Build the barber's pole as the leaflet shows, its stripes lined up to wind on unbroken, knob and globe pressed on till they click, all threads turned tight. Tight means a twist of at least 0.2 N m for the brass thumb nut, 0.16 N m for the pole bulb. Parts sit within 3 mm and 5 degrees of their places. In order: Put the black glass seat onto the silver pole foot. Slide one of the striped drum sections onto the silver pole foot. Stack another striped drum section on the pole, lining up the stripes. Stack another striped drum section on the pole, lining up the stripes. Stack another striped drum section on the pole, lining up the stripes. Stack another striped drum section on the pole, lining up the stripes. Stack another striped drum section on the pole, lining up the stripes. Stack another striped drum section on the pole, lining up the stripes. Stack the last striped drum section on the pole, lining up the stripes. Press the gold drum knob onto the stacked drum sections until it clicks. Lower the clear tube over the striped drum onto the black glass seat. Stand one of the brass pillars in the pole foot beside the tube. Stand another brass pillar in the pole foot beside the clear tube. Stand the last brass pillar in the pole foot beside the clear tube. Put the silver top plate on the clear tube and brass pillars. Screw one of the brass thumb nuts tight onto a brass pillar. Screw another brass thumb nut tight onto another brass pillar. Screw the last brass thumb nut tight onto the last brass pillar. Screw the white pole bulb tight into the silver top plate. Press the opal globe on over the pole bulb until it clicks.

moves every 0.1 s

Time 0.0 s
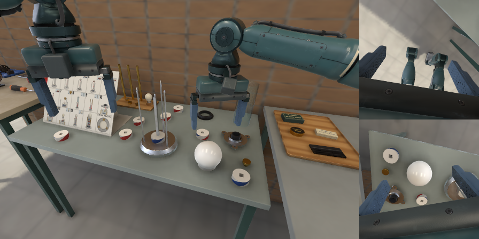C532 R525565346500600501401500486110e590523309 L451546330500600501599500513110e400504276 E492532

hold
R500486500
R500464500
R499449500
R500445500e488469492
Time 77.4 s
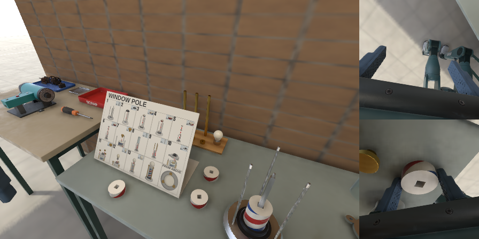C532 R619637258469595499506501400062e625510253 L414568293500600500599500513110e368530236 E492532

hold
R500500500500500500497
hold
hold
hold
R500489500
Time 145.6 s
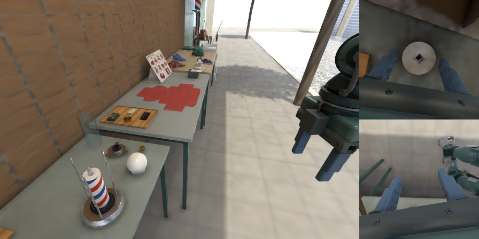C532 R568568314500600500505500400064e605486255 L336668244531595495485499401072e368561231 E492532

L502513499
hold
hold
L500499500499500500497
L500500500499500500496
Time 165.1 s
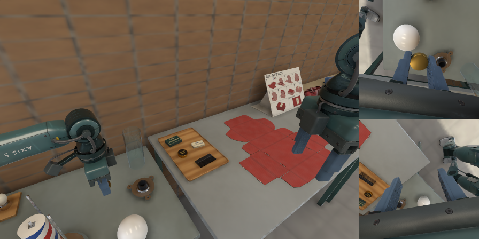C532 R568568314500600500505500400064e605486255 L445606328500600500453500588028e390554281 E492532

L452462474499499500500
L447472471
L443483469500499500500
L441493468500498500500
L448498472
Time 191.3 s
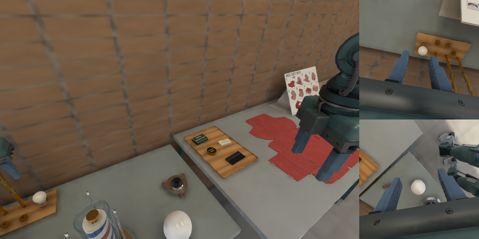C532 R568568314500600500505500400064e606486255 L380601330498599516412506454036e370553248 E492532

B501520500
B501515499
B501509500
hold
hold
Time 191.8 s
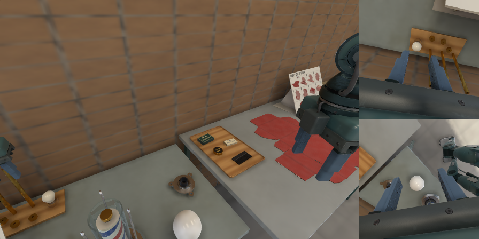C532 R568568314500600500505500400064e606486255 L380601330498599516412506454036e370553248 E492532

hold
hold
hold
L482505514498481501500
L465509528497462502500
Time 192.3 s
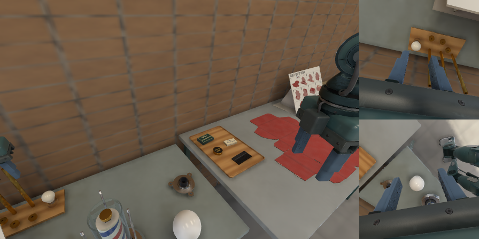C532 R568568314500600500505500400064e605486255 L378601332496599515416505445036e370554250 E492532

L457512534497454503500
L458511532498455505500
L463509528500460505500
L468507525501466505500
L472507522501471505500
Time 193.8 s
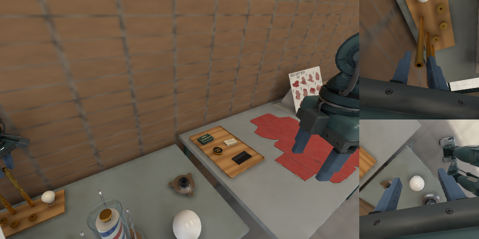C532 R568568314500600500505500400064e605486255 L350620352478598501493500400028e394558284 E492532

L499514501
hold
L500500500
L499499499501500500496
hold
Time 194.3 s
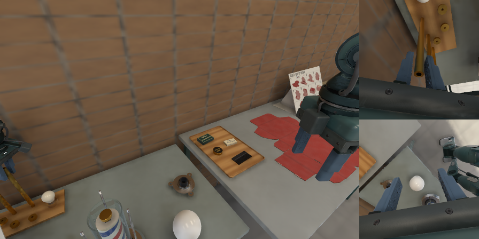C532 R568568314500600500505500400064e605486255 L349623352478598502492500400021e395560285 E492532

L500500500500500500496
hold
L500500501500500500496
L500500500
L500500500500500500497
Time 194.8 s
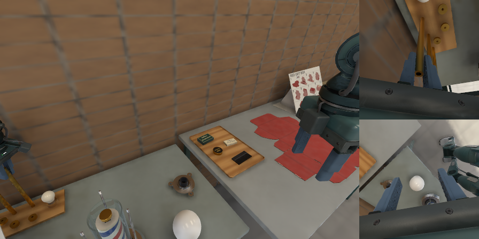C532 R568568314500600500505500400064e605486255 L349623352478598502492500400014e395560285 E492532

hold
L500500500500500500497
L500500500500500500497
L500500500500500500497
L500500500500500500497
L500500500500500500497
L500499500500500500497
L500490500500500500497
L500478500500500500497
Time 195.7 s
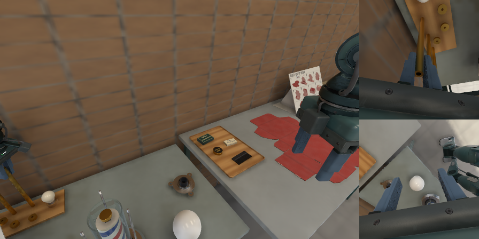C532 R568568314500600500505500400064e605486255 L349622352478598502492500400013e395559285 E492532

L501465500500500500497
L504457499499503500506
L515458496497513498500
L527462491495523497500
L536464486494530496500
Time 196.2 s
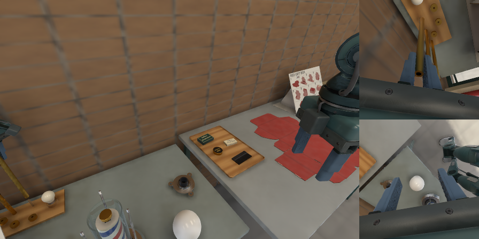C532 R568568314500600500505500400064e605486255 L355602351480598502475497403013e386552277 E492532

L544461483493537495500
L550458483493541494500
L553457483494544493500
L553457482495544493500
Re500500500 L551457482496544494500e496481494
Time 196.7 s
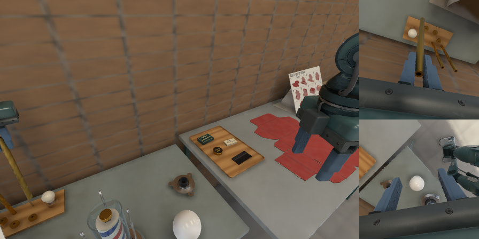C532 R568568314500600500505500400064e605486255 L380580342491600502417493445013e379547269 E492532

L552456482497545494500e498471496
L552457482497544494500e500466495
L554458482498545493500e503463496
L556462482500545493500e505463496
L559467481501546493500e506474499
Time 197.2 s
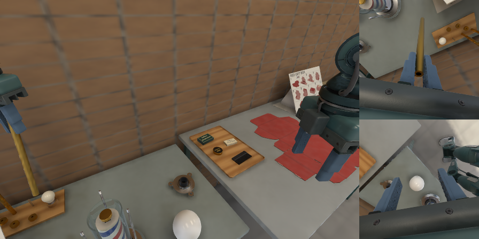C532 R568568314500600500505500400064e605486255 L408558332502600501403502524013e379529266 E492532

L561474479502546493500e508481504
L564481478503547493500e509484506
L565488478504545493500e511488510
L567493478505545493500
L568497478506545493500
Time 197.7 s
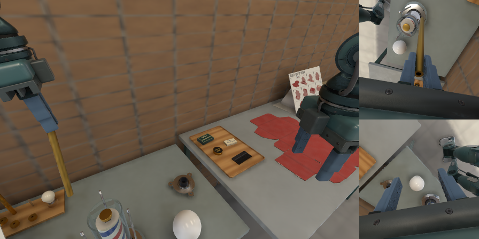C532 R568568314500600500505500400064e605486255 L441549320514599501453505588013e384522270 E492532

L561499480506540494500
L547499484505530495500
L530500490503519496500
L514500496501508498500
L504499499500502499500
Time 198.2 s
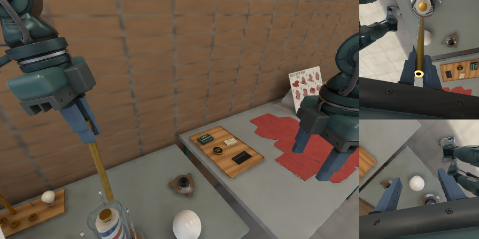C532 R568568314500600500505500400064e605486255 L462549313520598500498500600013e390522277 E492532

hold
hold
L512507499
L523514497500501499500
L522518497e508500508
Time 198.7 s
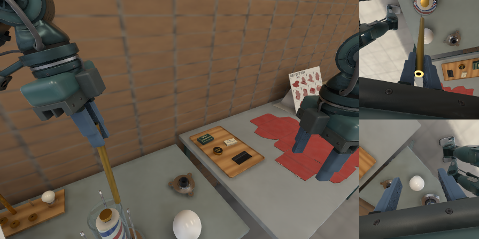C532 R568568314500600500505500400064e605486255 L467552312521598500499500600013e392523280 E492532

L513516498e503502504
L505510499
hold
hold
hold
L500500500
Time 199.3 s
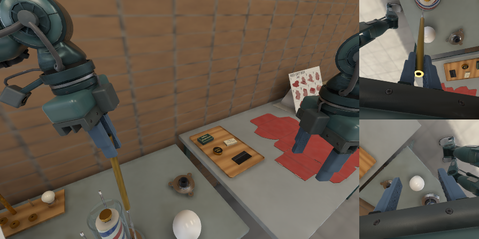C532 R568568314500600500505500400064e605486255 L470557312522598500500500600013e393524281 E492532

L500501501
L501503501
L501504501
L500505500
L499506499
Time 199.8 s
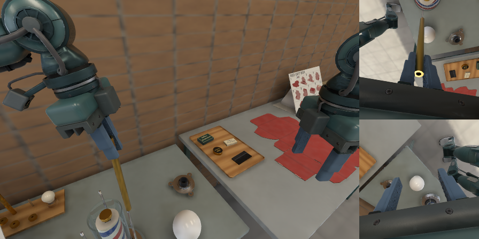C532 R568568314500600500505500400064e605486255 L470558312522598500500500600013e393524281 E492532

L500500500
hold
hold
hold
hold
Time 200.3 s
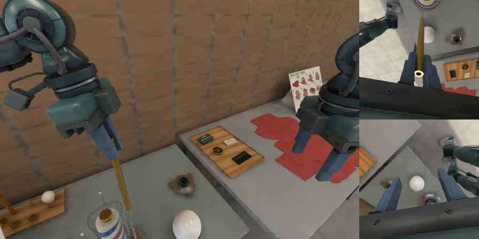C532 R568568314500600500505500400064e605486255 L471558312522598500500500600013e393524281 E492532

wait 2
L498500500
L496500500
L498500500
L503500499
L506500499
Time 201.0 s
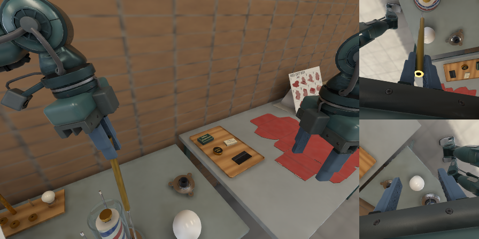C532 R568568314500600500505500400064e605486255 L470558312522598500500500600013e393525281 E492532

L505500498
L500500498
L497500497
L497500500500500499500
L499500503
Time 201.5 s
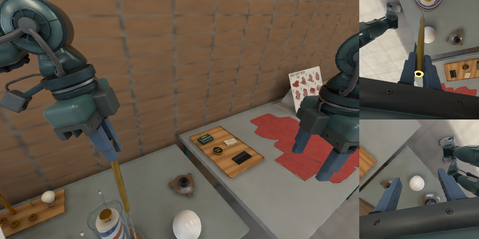C532 R568568314500600500505500400064e605486255 L470558311522598500500500600013e392525281 E492532

L501500505
L502500504
L501501501501500500500
L499502499
L499504498
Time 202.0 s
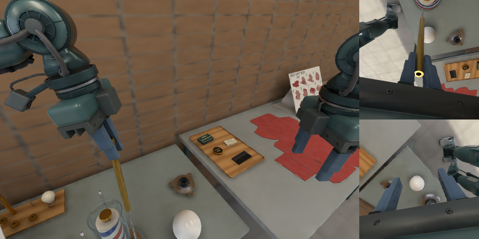C532 R568568314500600500505500400064e605486255 L470559312522598500500500600013e393525281 E492532

L500504499
L500505500
L500506500
L500506500
L500506500
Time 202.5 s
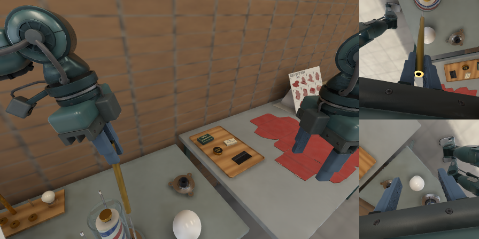C532 R568568314500600500505500400064e605486255 L470561312522598501500499600013e392526281 E492532

L500500500
L500500501
hold
hold
hold
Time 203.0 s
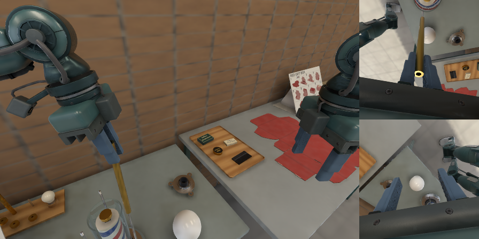C532 R568568314500600500505500400064e605486255 L470561312522598500500500600013e392526281 E492532

hold
hold
L500500498
L500500496
hold
L500500501
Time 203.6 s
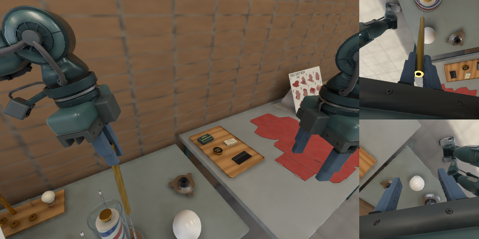C532 R568568314500600500505500400064e605486255 L470561311522598501500499600013e392526281 E492532

L500500504
L500500505
L501500503
L503500499
L503500497
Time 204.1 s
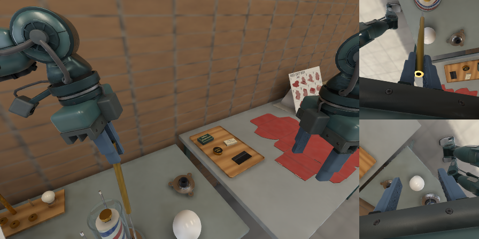C532 R568568314500600500505500400064e605486255 L471561312522598500500500600013e393526282 E492532

L500500498
L496500500
L494500500
hold
L501500500
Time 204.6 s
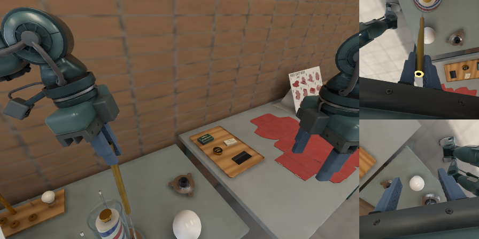C532 R568568314500600500505500400064e605486255 L470561312523597501500499600013e391527280 E492532

L503502500
L502504500
L501504500
hold
hold
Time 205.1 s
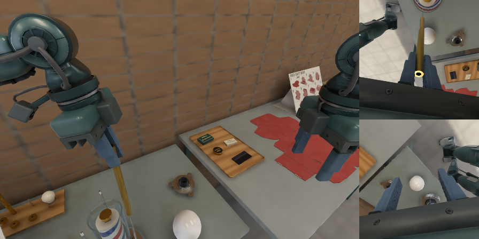C532 R568568314500600500505500400064e605486255 L470563312522598500500500600013e392527281 E492532

hold
L500507500
L500518500
L499532500
L499543500
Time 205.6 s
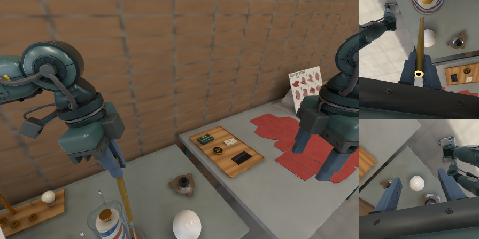C532 R568568314500600500505500400064e605486255 L470573312522598501500499600013e391531281 E492532

L499548500
L500549500
L500549500
L499550500
L499550501
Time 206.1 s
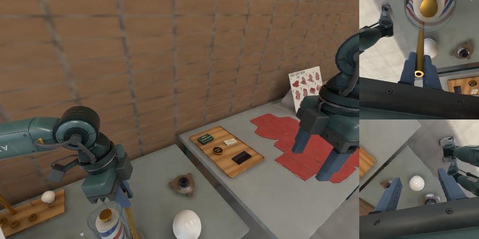C532 R568568314500600500505500400064e605486255 L470599312522598501500499600013e389544282 E492532

L499549501
L499543501
L499535501
L500524501
L500513501
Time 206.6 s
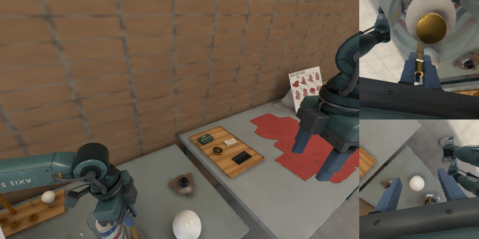C532 R568568314500600500505500400064e605486255 L470618312522598501500499600013e390554281 E492532

L500505501
hold
hold
L500500501500500500510
L500500501500500500509
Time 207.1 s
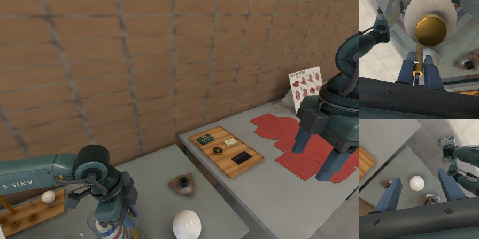C532 R568568314500600500505500400064e605486255 L470619312522598501500499600022e390555281 E492532

hold
hold
L500496499
L500480500
L500464500
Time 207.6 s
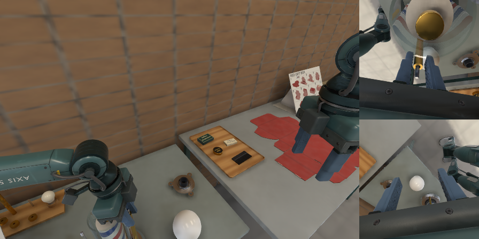C532 R568568314500600500505500400064e605486255 L470613312522598501500499600022e390554281 E492532

L500456500
L500460499
L500476500
L500492500
hold
hold
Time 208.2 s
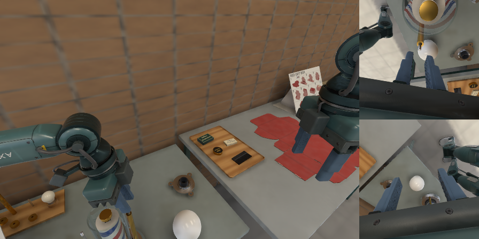C532 R568568314500600500505500400064e605486255 L470600312522598501500499600022e389547281 E492532

hold
L500497500500500500514
L500485500
L497472501499498501500
L483465507497487502500e494479493
L465467513495474504500
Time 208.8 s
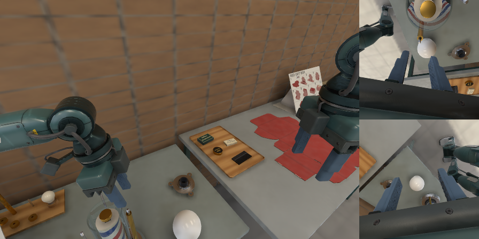C532 R568568314500600500505500400064e605486255 L467590313521598500492501600036e388542280 E492532

L449479518493462505500
L440493521492455506500
L436500522493452507500
L436501522495451507500
L436501522496452507500
